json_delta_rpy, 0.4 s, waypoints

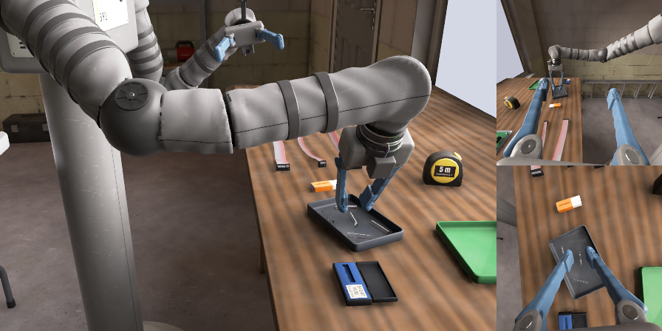R 599 -261 43, -10 43 -90, 98 22 0, 26. L 385 62 248, 18 -98 -7, -97 -16 -17, 124. Camera 493 -975 415, -10 91 -40, 99 10 -1

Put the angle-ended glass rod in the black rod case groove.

{"right": {"position": {"x": -0.6, "y": -0.3, "z": -25.6}, "rotation": {"roll": -0.4, "pitch": -0.5, "yaw": -1.2}, "grip": 0.09}, "left": {"position": {"x": 0.0, "y": -0.1, "z": 0.0}}}
